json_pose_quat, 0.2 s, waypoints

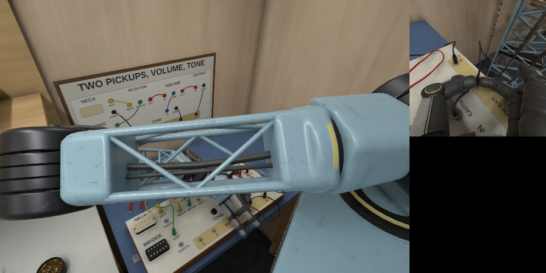R 307 -167 62, -78 -31 -54, -40 91 6, 3, tips 0 -14 160, 30 94 176, 0 12 161, -30 106 172. Base. Camera 182 341 724, 44 -68 -59, -84 -55 2
{"arm": {"position": [0.307, -0.167, 0.062], "rotation": [0.473, 0.193, -0.857, 0.074], "gripper": 0.003, "thumb": [0.000, -0.014, 0.160], "index": [0.030, 0.094, 0.176], "middle": [0.000, 0.012, 0.161], "ring": [-0.030, 0.106, 0.172]}, "base": [0.000, 0.000, 0.000]}

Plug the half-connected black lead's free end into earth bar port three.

{"arm": {"position": [0.309, -0.164, 0.053], "rotation": [0.473, 0.194, -0.856, 0.077], "gripper": 0.000, "thumb": [0.000, 0.005, 0.146], "index": [0.030, 0.097, 0.175], "middle": [0.000, -0.015, 0.142], "ring": [-0.030, 0.109, 0.169]}, "base": [0.000, 0.000, 0.001]}
